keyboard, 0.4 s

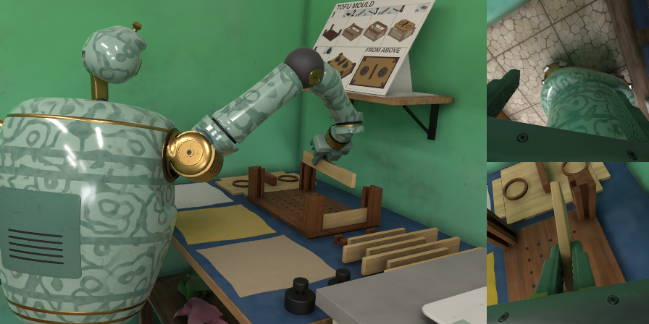R 241 331 1414, -25 68 69, 95 2 33, 11. L -445 669 1315, 0 100 0, 97 0 -23, 110. Base. Camera 1307, 1 23 97, 100 -2 0

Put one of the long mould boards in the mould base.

R> a4 f1 w17 q6 x11
